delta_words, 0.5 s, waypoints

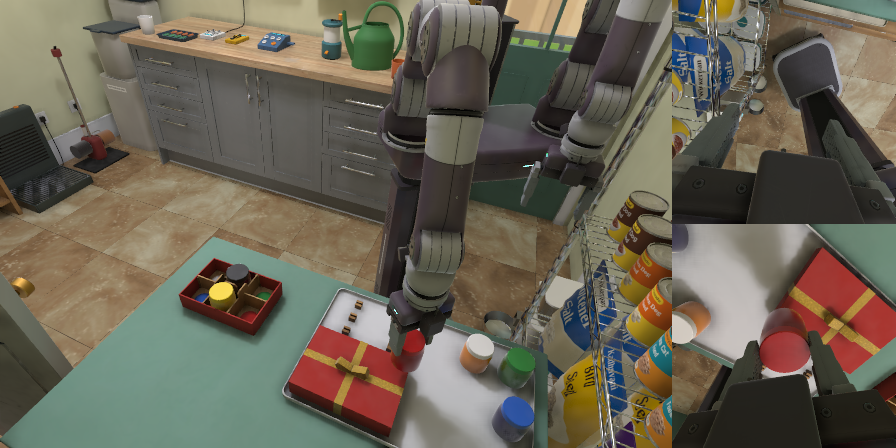R 157 584 388, 1 100 0, -93 1 -37, 52. L 474 461 642, 0 100 1, -92 0 39, 94. Base. Camera 738, 3 64 77, 100 -4 0

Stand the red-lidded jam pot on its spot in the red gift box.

R left 183 up 1 away 81 tipaway 0 close 10 L right 0 tipaway 0 B500500500
